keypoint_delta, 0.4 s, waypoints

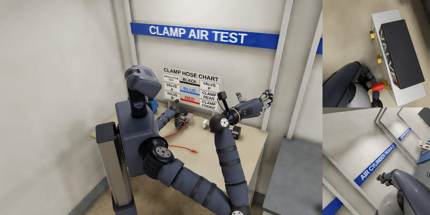R 334 501 831, 36 3 93, 91 -20 -35, 96, tips 15 -12 123, 21 106 124, 4 106 125, -13 107 122, -28 104 102. L 109 1122 1465, 77 63 8, 62 -71 -35, 1, tips 16 -35 105, 19 -56 108, 6 -45 63, -10 -43 56, -22 -42 51. Base. Camera 1150, -4 54 84, 100 8 0

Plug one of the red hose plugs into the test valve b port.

R502500502500501499500501500 L500495513497503490503497488t502491495i503515491m500500500r500500500l500500500 B500500500
